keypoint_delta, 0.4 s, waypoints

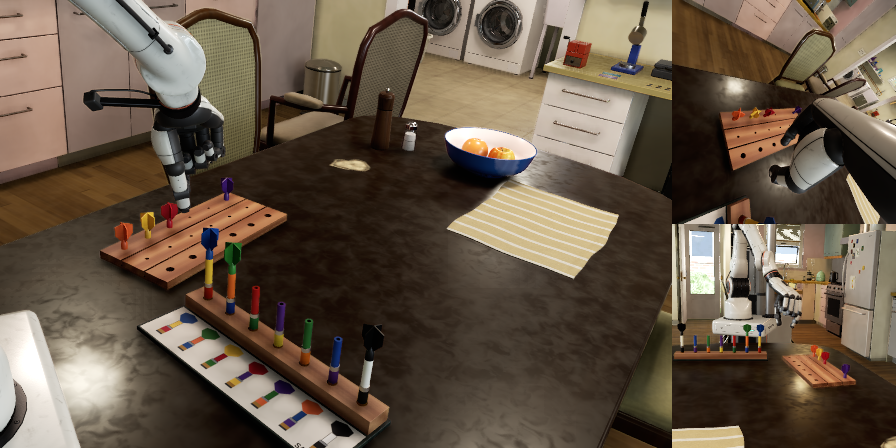R -209 481 1024, 14 99 1, -17 1 99, 26, tips 21 33 176, 21 99 178, 9 61 105, -14 57 94, -30 56 84. Camera 659, 5 45 89, 99 -11 0

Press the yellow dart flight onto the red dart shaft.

R409564616504501514492500502t500500500i500499500m500500500r500500499l500500500
